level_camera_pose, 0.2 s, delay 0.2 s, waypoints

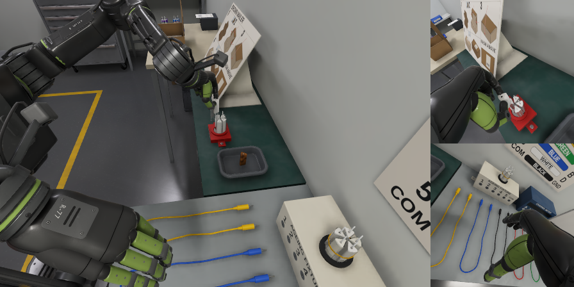R -129 328 118, 0 100 0, 100 0 -9, 96, tips 15 -12 123, 21 106 124, 4 106 125, -13 107 122, -28 104 102. L 1 386 561, 31 95 -1, -18 5 -98, 3, tips 17 -32 107, 18 -58 108, 7 -43 68, -10 -41 61, -21 -40 55. Base. Camera 512, 0 70 71, 100 0 0
R468582280500600500600500491096t500500500i500500500m500500500r500500500l500500500 L500596390531595499482505402003t500500500i500500500m500500500r500500500l500500500 B500500500

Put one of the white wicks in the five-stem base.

L500599390531595498482504402000t500498498i501503499r501501500l501500500 B500499500
